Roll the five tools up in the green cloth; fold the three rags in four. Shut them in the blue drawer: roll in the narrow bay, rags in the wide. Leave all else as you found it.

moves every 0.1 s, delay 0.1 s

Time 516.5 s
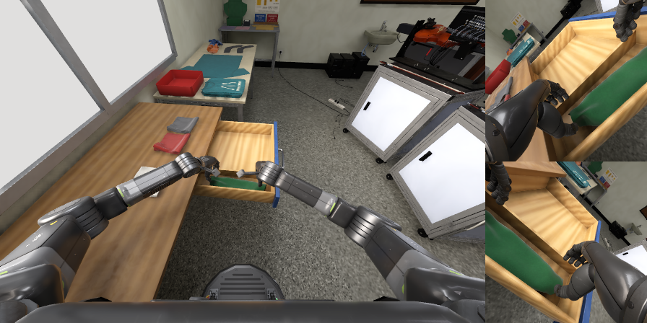C549 R522654357500600505498495600056t515511624i521582625m504582625r487582622l472585609e587608283 L467654364502600505467506406056t515489625i521418625m504417626r487417621l473415609e402596283 E500549

R501486500 L501486499
R501486499 L500486499
R500486499e503494505 L500486499
R500487499 L500487499
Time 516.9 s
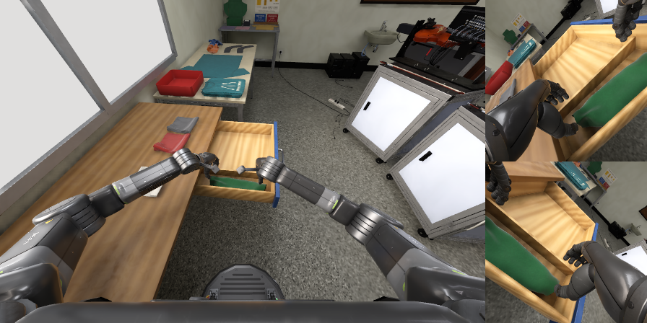C549 R522649357500600505498495600056t515511624i521582625m504582625r487582622l472585609e587607284 L467649364502600505467506406056t515489625i521418625m504417626r487417621l473415609e401594284 E500549

R501487499 L501487499
R501489499 L501489500
R500492499 L500492500
L500495499
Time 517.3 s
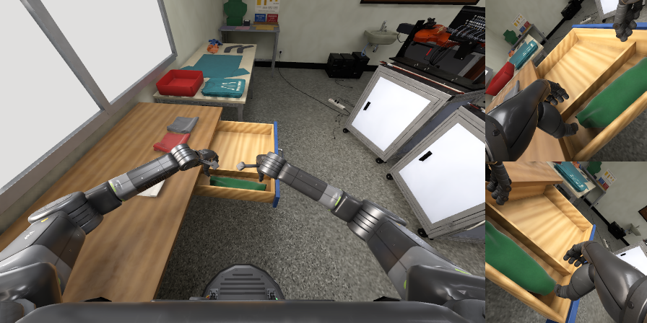C549 R522644357500600505498495600056t515511624i521582625m504582625r487582622l472585609e588604285 L467645364502600505467505406056t515489625i521418625m504417626r487417621l473415609e400592284 E500549

hold
hold
hold
R501494499 L501494499
R501489499 L501487499
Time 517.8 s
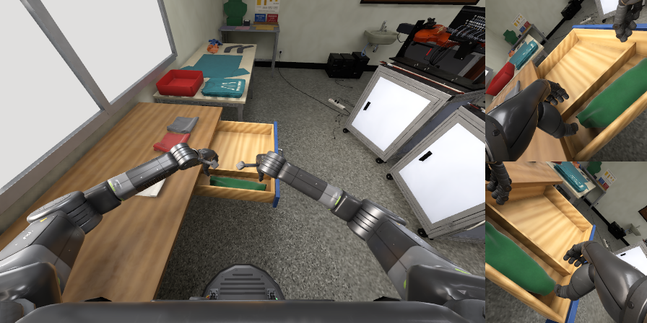C549 R522644357500600505498495600056t515511624i521582625m504582625r487582622l472585609e588604285 L467644364502600505467505406056t515489625i521418625m504417626r487417621l473415609e400592284 E500549

R501483499 L500480499
R501479499 L499475498
R503474500 L495470495
R507471500 L489469491500499500500e485484497
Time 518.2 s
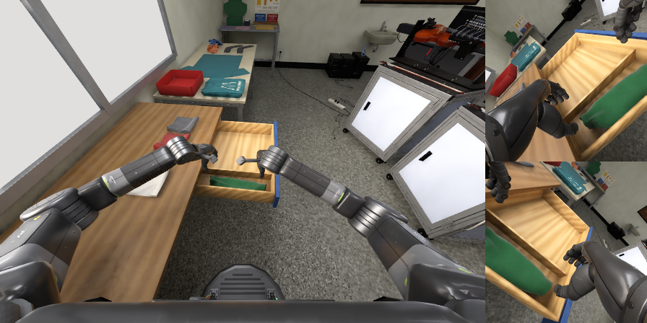C549 R522637357500600505498495600056t515511624i521582625m504582625r487582622l472585609e589603287 L466635363502600505467506406056t515489625i521418625m504417626r487417621l473415609e399590285 E500549

R513472500499500500500 L482472485500498500500
R519474500499501500500 L477476480500497500500
R524478500499501500500e518487500 L474482478500496500500
R527480501498500500500 L473484477501496500500
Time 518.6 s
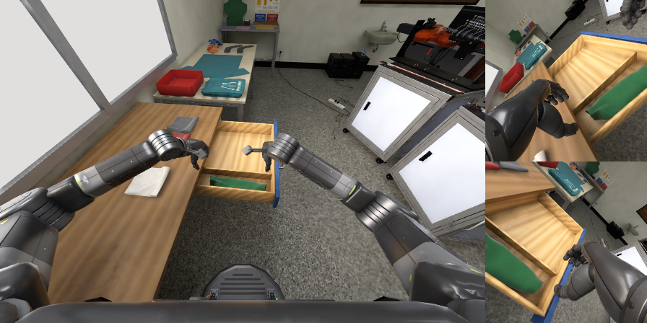C549 R528626357500600504499496600056t515511624i521582625m504582625r487582622l472585609e593598288 L458625357502600506470506405056t515489625i521418625m504417626r487417621l473415609e391583281 E500549

R528482501498500500500 L473484477501497500500
R529483501 L473483478500497500500
R529483501499501500500 L473484478500497500500
R527484501498501500500 L474485478501497500500
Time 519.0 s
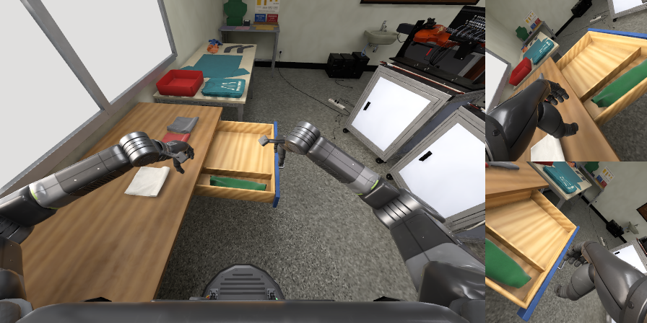C549 R542618358500600502500498600056t515511624i521582625m504582625r487582622l472585609e603592286 L445617347502600508476508403056t515489625i521418625m504417626r487417621l473415609e378576268 E500549

R524485501 L477487480500497500500
R520488500499500500500 L480488484500498500500
R515491500 L486491487500499500500
R511493500 L490493491500499500500
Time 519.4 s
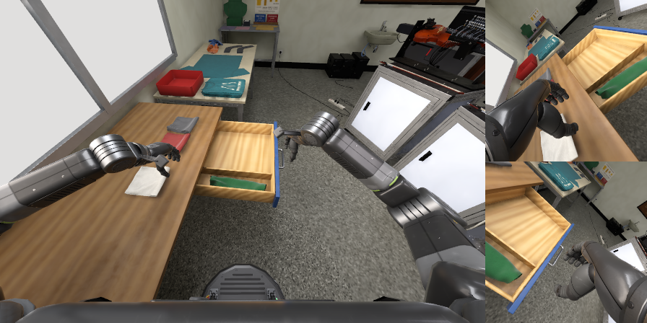C549 R550613359500600500500500600056t515511624i521582625m504582625r487582622l472585609e607589285 L436613340502600508479509403056t515489625i521418625m504417626r487417621l473415609e373571260 E500549

R506496500 L495496495
hold
hold
R501499499
hold
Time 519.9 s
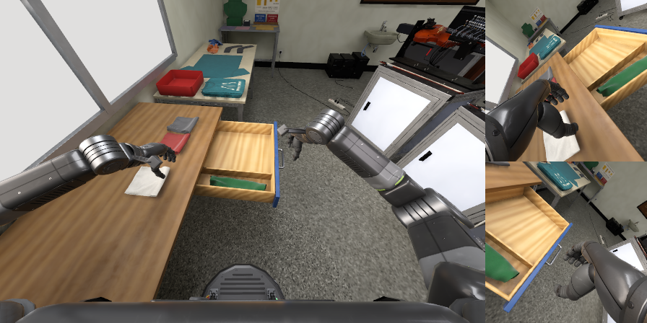C549 R552612359500600500500500600056t515511624i521582625m504582625r487582622l472585609e609588284 L434612339502600508479508403056t515489625i521418625m504417626r487417621l473415609e371568257 E500549

hold
B500499502
B500498506
B500496513
B499493521
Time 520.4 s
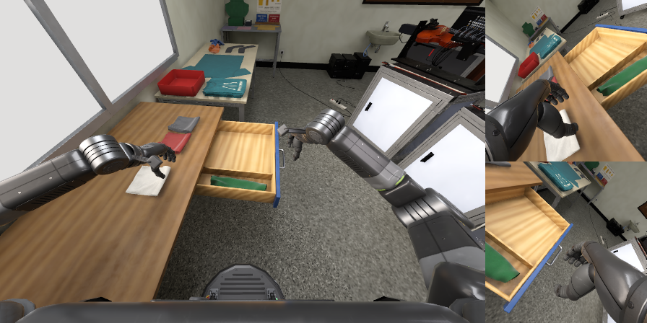C549 R552612359500600500500500600056t515511624i521582625m504582625r487582622l472585609e609588284 L434612339502600508479508403056t515489625i521418625m504417626r487417621l473415609e371568257 E500549

B499490529
B499487535
B499485541
B499483548
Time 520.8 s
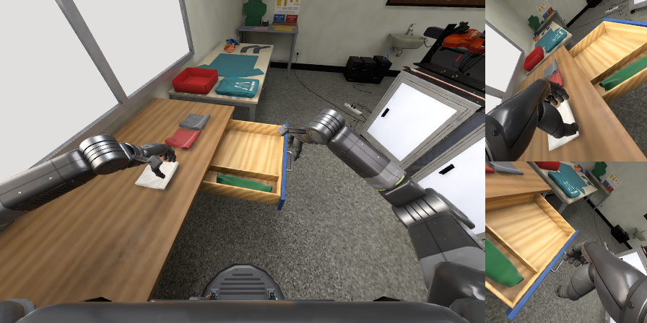C549 R552612359500600500500500600056t515511624i521582625m504582625r487582622l472585609e609588283 L435612339502600508479508403056t515489625i521418625m504417626r487417621l473415609e371568259 E500549

B500482554
B500480559
B499478564
B499476568
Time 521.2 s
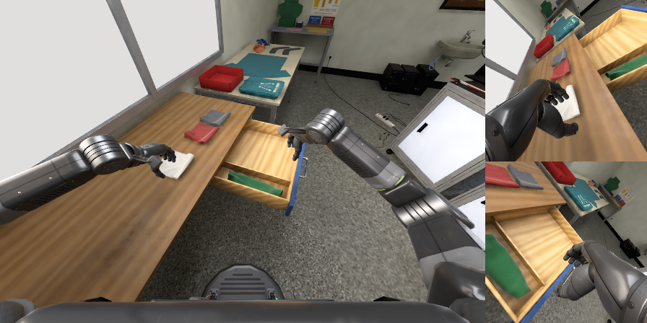C549 R552612359500600500500500600056t515511624i521582625m504582625r487582622l472585609e609588282 L435612339502600508479508403056t515489625i521418625m504417626r487417621l473415609e371568260 E500549

B500475572
B500474576
B499473579
B499472581
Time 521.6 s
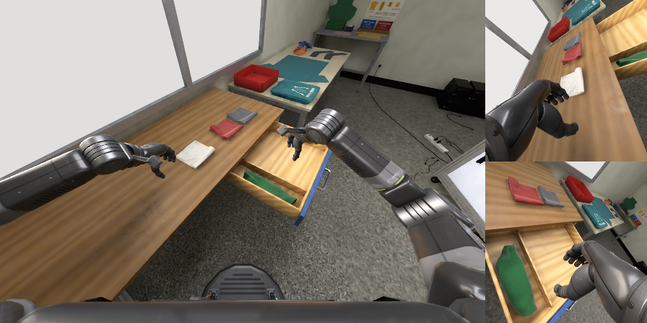C549 R552612359500600500500500600056t515511624i521582625m504582625r487582622l472585609e609588281 L434612339502600508479508403056t515489625i521418625m504417626r487417621l473415609e370568261 E500549

B500472581
B500471584
B500471583
B500471582
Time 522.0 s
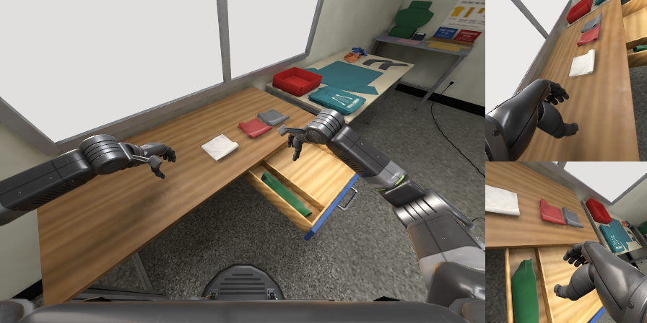C549 R552612359500600500500500600056t515511624i521582625m504582625r487582622l472585609e609588281 L434612339502600508479508403056t515489625i521418625m504417626r487417621l473415609e370568261 E500549

B499472581
B499473581
B500473578
B500474574
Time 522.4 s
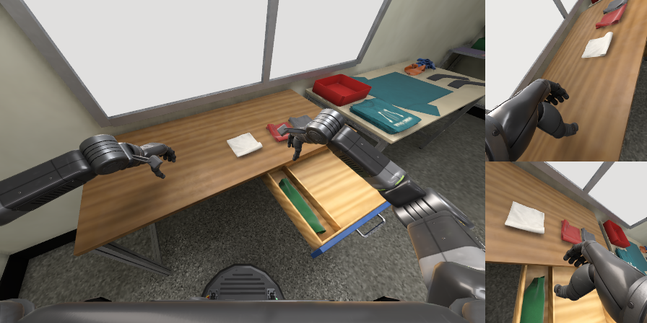C549 R552612359500600500500500600056t515511624i521582625m504582625r487582622l472585609e609588282 L434612339502600508479508403056t515489625i521418625m504417626r487417621l473415609e370568261 E500549

B499475572
B499477567
B500479562
B500481557
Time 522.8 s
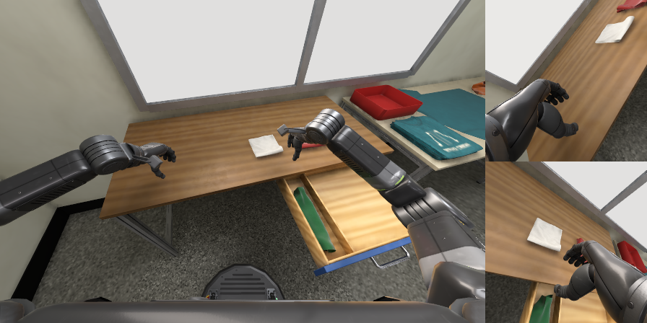C549 R552612359500600500500500600056t515511624i521582625m504582625r487582622l472585609e608588285 L434612339502600508479508403056t515489625i521418625m504417626r487417621l473415609e370568257 E500549

B499482552
B499484546
B499486540
B499488533
